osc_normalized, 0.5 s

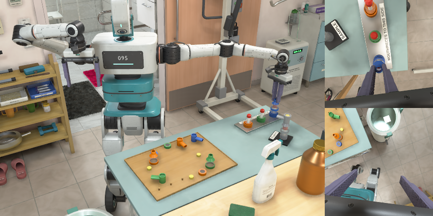R 320 -162 359, 0 1 -100, 1 -100 0, 128. L 20 822 118, 0 0 -100, -83 -55 0, 20. Base. Camera 1713 281 1030, -87 -5 -50, -5 100 -2

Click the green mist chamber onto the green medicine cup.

[0.000, 0.000, 0.000, 0.000, 0.000, 0.000, -1.00, -0.004, -0.002, 0.039, 0.000, 0.000, 0.000, 0.51, 0.000, 0.000, 0.000]
